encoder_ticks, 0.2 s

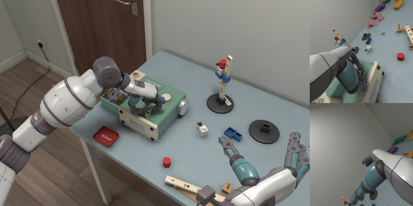R joints 100 37 -32 139 9 -103 126, 710 -155 450, 87 47 -15, 49 -86 13, 119, tips 21 -14 152, 30 130 154, 6 130 155. L joints 98 45 -39 87 75 -77 -14, 880 280 123, 6 -2 -100, -74 67 -6, 22, tips 24 -28 134, 25 -88 135, 9 -54 93. Torso joints 269. Base. Camera 314 -179 931, 55 41 -72, 58 -82 -2
3181,2470,1681,3627,2145,877,3479,119,21,-14,152,30,130,154,6,130,155,3166,2562,1601,3043,2901,1168,1893,22,24,-28,134,25,-88,135,9,-54,93,269,0,0,2048

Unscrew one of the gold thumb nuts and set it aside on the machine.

3181,2470,1681,3627,2145,877,3479,119,21,-14,152,30,130,154,6,130,155,3179,2560,1604,3040,2904,1155,1896,23,24,-28,134,25,-89,135,9,-54,93,269,0,0,2048
